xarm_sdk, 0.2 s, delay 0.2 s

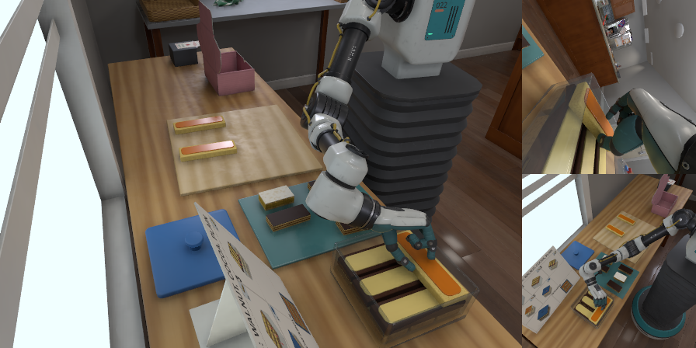R 566 -266 83, 53 37 -77, -16 93 34, 17, tips 15 23 124, 16 67 125, 6 44 69, -10 41 62, -21 39 56. Base. Camera 978 -650 647, -79 14 -60, 18 98 -1
arm.set_servo_cartesian([566.0, -266.4, 82.7, 156.1, 33.2, 176.1])
arm.set_gripper_position(155)
arm.move_thumb(15.3, 23.2, 124.0)
arm.move_index(15.6, 67.4, 124.8)
arm.move_middle(6.4, 43.8, 69.4)
arm.move_ring(-9.8, 40.6, 61.6)
arm.move_little(-21.5, 39.5, 56.0)
base.move(0.0, 0.0, 0.0)

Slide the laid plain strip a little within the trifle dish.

arm.set_servo_cartesian([566.1, -265.7, 82.5, 156.1, 33.2, 176.1])
arm.set_gripper_position(159)
arm.move_thumb(15.3, 23.7, 125.0)
arm.move_index(15.6, 70.1, 124.8)
arm.move_middle(6.4, 43.8, 73.9)
arm.move_ring(-9.8, 39.9, 66.1)
arm.move_little(-21.5, 38.7, 59.7)
base.move(0.1, 0.0, 0.0)
